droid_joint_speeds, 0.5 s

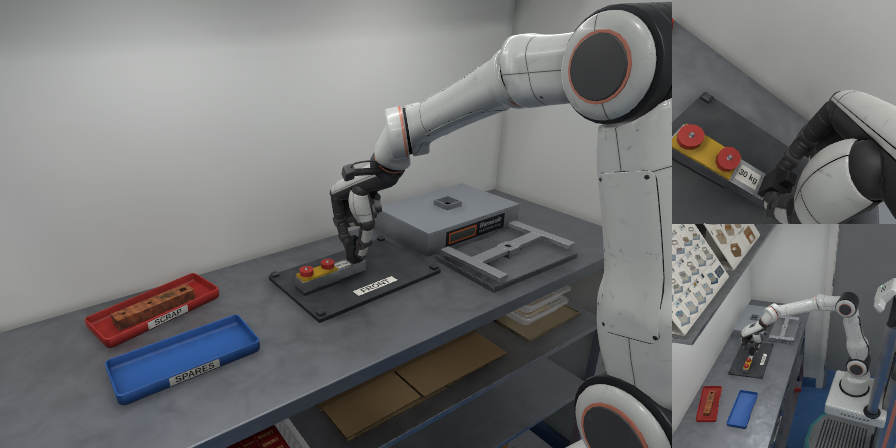R joints 1 10 105 3 34 -26, 673 31 76, -2 0 -100, 99 14 -2, 9, tips 21 45 176, 22 86 178, 9 64 89, -14 61 80, -31 59 72. Torso joints 368. Base. Camera -151 450 531, 83 -38 -40, -43 -90 -3

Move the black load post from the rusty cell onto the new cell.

[0.00, 0.00, 0.00, 0.00, 0.00, 0.00, 0.87, -0.003, -0.045, 0.008, -0.006, 0.045, 0.010, 0.000, -0.002, 0.004, 0.001, -0.001, 0.003, -0.001, -0.002, 0.004, 0.000, 0.000, 0.000, 0.000]
